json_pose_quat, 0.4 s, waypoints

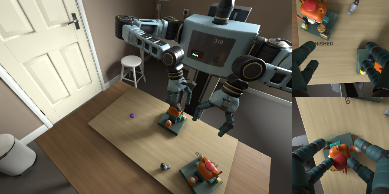R 389 13 193, 10 38 -92, 96 -27 -1, 45, tips 19 -31 131, 19 30 131, -19 19 129, -19 -20 129. L 448 148 231, 36 -8 -93, -3 -100 7, 80, tips 19 48 131, 19 -48 131, -19 -48 131, -19 48 131. Base. Camera 814 119 650, -58 -41 -71, -58 81 1
{"right": {"position": [0.389, 0.013, 0.193], "rotation": [0.124, -0.780, -0.593, -0.158], "gripper": 0.045, "thumb": [0.019, -0.031, 0.131], "index": [0.019, 0.030, 0.131], "middle": [-0.019, 0.019, 0.129], "ring": [-0.019, -0.020, 0.129]}, "left": {"position": [0.448, 0.148, 0.231], "rotation": [0.039, 0.982, -0.009, 0.185], "gripper": 0.080, "thumb": [0.019, 0.048, 0.131], "index": [0.019, -0.048, 0.131], "middle": [-0.019, -0.048, 0.131], "ring": [-0.019, 0.048, 0.131]}, "base": [0.000, 0.000, 0.000]}

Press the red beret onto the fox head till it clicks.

{"right": {"position": [0.390, 0.011, 0.179], "gripper": 0.046, "index": [0.019, 0.031, 0.131], "middle": [-0.019, 0.004, 0.124], "ring": [-0.019, -0.005, 0.123]}, "left": {"thumb": [0.019, 0.049, 0.131], "index": [0.019, -0.047, 0.131], "middle": [-0.019, -0.049, 0.131]}}
